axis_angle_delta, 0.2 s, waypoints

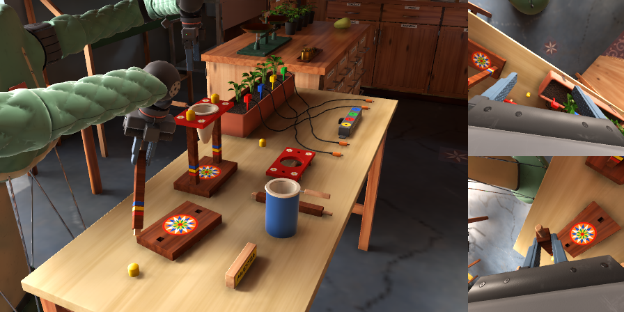R 546 -232 196, -31 1 -95, 87 39 -29, 21. L 578 323 282, 0 0 -100, 0 100 0, 110. Base. Camera 871 -1168 697, -9 88 -46, 100 10 -1

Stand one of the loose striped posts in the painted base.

right position: 2.3 0.3 2.6; rotation: 0.79 0.30 0.54 13.1; gripper: 0.0
left position: 0.0 0.0 0.0
base: 0.0 0.0 0.0
